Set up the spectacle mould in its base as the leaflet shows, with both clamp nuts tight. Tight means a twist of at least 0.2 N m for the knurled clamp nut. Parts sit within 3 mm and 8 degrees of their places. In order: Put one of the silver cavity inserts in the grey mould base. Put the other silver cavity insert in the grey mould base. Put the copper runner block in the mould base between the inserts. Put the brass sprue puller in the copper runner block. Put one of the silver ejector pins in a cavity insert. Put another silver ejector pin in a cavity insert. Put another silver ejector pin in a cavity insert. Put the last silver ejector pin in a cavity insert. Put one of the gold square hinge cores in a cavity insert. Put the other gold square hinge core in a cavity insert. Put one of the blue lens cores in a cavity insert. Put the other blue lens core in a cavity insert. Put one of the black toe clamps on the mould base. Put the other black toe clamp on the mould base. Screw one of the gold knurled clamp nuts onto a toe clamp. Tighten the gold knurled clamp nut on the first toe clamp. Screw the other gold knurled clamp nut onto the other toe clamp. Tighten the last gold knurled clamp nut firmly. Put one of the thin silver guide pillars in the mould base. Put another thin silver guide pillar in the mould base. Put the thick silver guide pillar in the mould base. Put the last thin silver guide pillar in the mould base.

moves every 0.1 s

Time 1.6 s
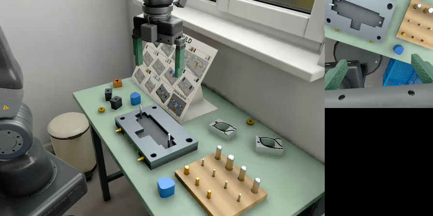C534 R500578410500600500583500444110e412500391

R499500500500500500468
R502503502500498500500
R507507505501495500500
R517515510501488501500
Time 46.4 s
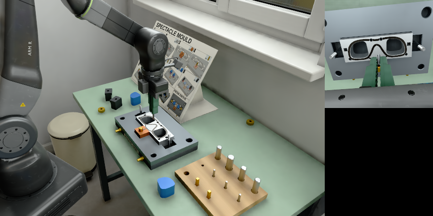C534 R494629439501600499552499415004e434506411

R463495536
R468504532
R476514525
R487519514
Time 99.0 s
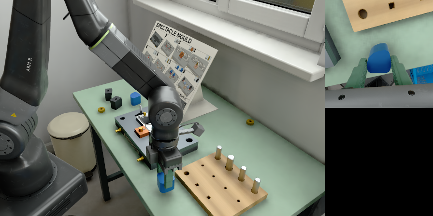C534 R504643379500600500535500406040e450510392

R497472535500527500500
R496479546500536500500
R496482551500539500500
R496482551501540500500
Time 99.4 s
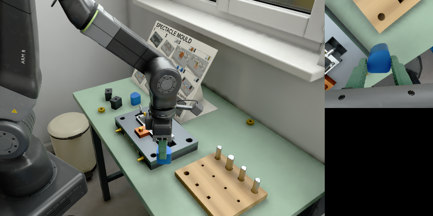C534 R503633397500600499488499401040e440506398

R496481551501540500500
R495482552501540500500
R495482552501541500500
R496486549501539500500
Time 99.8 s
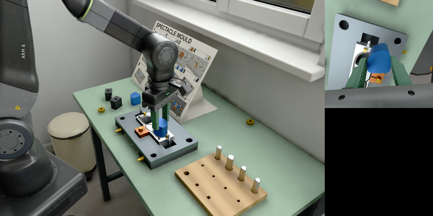C534 R501625419500600500435500424040e434505403

R497506537501529500500
R498526522500517500500
R500530510500508500500
R500522503
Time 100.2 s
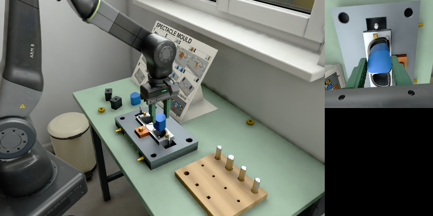C534 R501632430500600500415500447040e439507410

R499510500
hold
R499499499
hold
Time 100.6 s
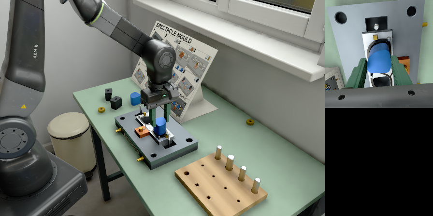C534 R501635430500600500415500447040e441508411

hold
hold
R499501499501501500500
R499503499
R499503499501501499500
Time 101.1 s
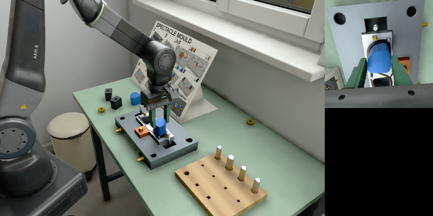C534 R501636430500600501415500448040e441509411

R499503499
R499503499
R500503500
hold
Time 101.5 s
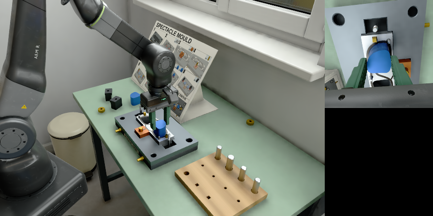C534 R501638429501600501414501448040e442509412

hold
hold
R499505500
R499511500
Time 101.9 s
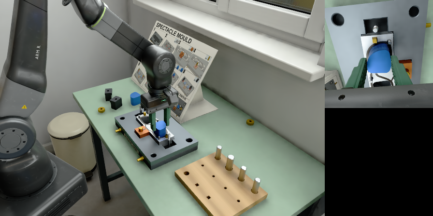C534 R501640430501600501414501448040e443509412

R499514500
R499512500
R499507499
hold
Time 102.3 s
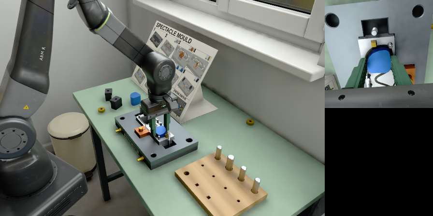C534 R501644429501600501414501448040e446511414

R499500500500500500500
hold
R499500500500500500514
R499500500500500500509
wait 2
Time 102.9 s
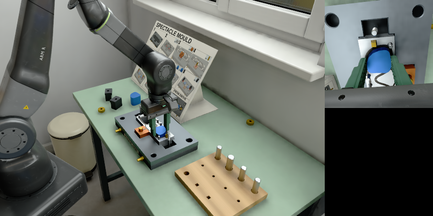C534 R501644430500600501414501448046e447511415

hold
hold
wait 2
R500492499
R499483500
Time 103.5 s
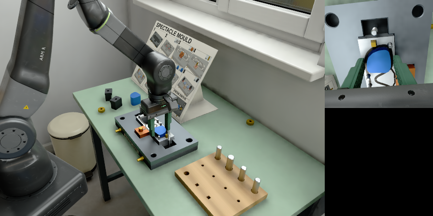C534 R501644430500600501414501448049e446511414

R496475506500495500500
R493472515500488500512
R487480530500477500500
R482491543500467500500
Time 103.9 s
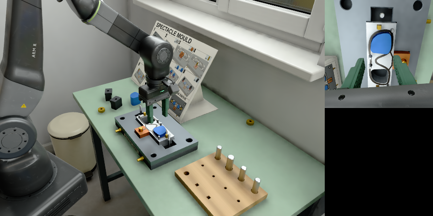C534 R498633436500600501425501434049e438508413

R479498551500462500500
R479499552500461500500
R479499551500461500500
R479499551500461500500
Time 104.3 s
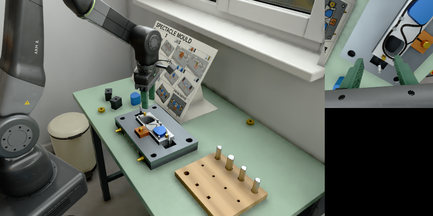C534 R489633458500600500473500404061e434509421

R479499551500461500500
R479499551500461500500
R479498551500461500500
R479500550501462500500
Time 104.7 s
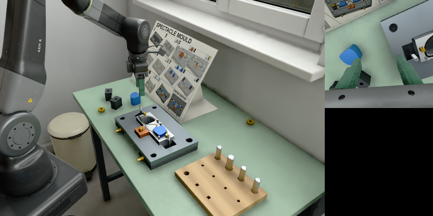C534 R481632480501600499530499405061e431512432

R482507542501468501500
R486515532500475501500
R493519518500486500500
R497517506
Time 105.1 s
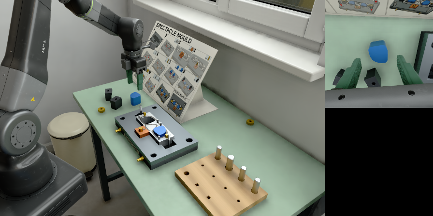C534 R475638495500600499563499422061e431517442

R500510499
R500503498501500500500
hold
hold
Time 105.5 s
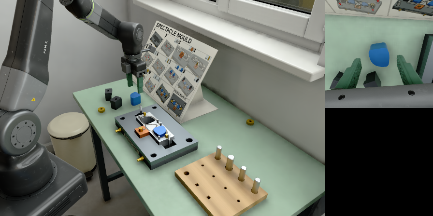C534 R475640495500600500564500423061e431518443

hold
hold
R499505499500501500500
R499510499500502500500
R500516499500502500500
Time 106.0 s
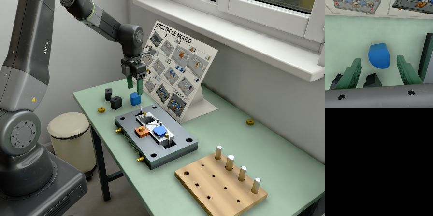C534 R475643494500600500562500422061e432519444

R500519499500502500500
R500516499
R499508499
R499502499
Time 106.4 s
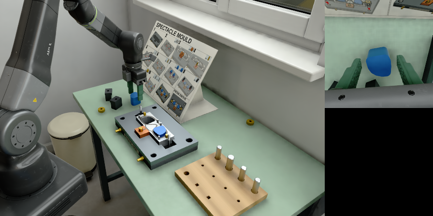C534 R475649494500600500561500421061e433522447

hold
R500500500500500500460
R500500499500500500460
R500499499500500500460
hold
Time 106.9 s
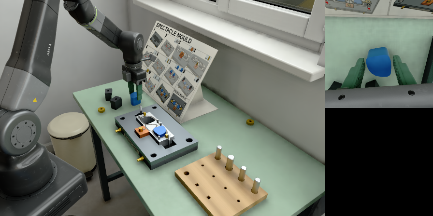C534 R475649494500600500561500421040e434522448

R500499500500500500460
R500500499500500500490
R500500499500500500490
R499500499500500500490
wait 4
R500492499
